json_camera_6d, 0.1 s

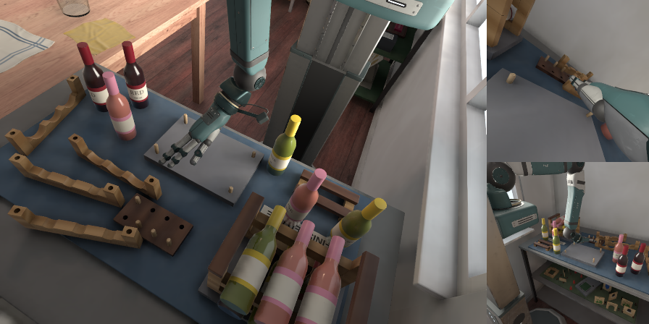R -111 -20 713, -25 64 73, -74 36 -57, 30, tips 56 104 75, 26 143 97, 4 154 102. Base. Camera 1427, 13 -58 -81
{"arm": {"position": [-0.111, -0.020, 0.713], "rotation": [0.625, 0.679, -0.386, -0.740, 0.358, -0.569], "gripper": 0.030, "thumb": [0.056, 0.104, 0.075], "index": [0.026, 0.143, 0.097], "middle": [0.004, 0.154, 0.102]}, "base": [0.000, 0.000, 0.000]}

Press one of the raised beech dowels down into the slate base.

{"arm": {"position": [-0.147, -0.054, 0.746], "rotation": [0.526, 0.729, -0.438, -0.765, 0.182, -0.617], "gripper": 0.030, "thumb": [0.057, 0.104, 0.075], "index": [0.026, 0.144, 0.097], "middle": [0.004, 0.154, 0.102]}, "base": [0.000, 0.000, 0.000]}
